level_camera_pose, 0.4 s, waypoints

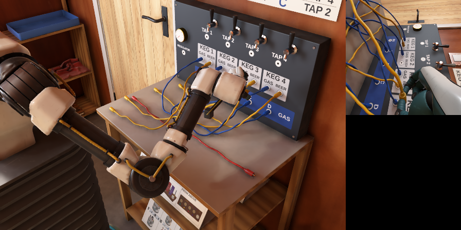R 215 555 894, 67 63 39, -38 -17 91, 3, tips 18 32 107, 18 56 109, 7 45 63, -10 43 56, -22 42 51. Base. Camera 754, -2 58 81, 100 4 0
R554639473567563539462483591003t500500500i500500500m500500500r500500500l500500500 B500500500

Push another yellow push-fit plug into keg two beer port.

R547637511548563561432482571000t500514490i504483488l501499501
